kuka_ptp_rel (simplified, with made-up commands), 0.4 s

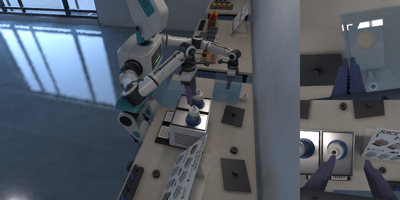R joints 117 59 -84 106 105 -110 55, 423 -301 1121, 15 -2 -99, -10 -100 0, 67. L joints 82 21 -80 53 79 -91 31, 611 195 867, 0 0 -100, 0 100 0, 3. Torso joints 340. Base. Camera 537 -1153 1809, -29 72 -63, 94 32 -6

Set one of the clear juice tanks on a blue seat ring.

R: PTP_REL {A1 0.01, A2 0.13, A3 0.03, A4 0.10, A5 0.02, A6 0.00, A7 -0.02}
L: PTP_REL {A1 2.29, A2 0.12, A3 0.83, A4 0.97, A5 0.70, A6 -3.01, A7 -4.04}
L: GRIP(0.5)
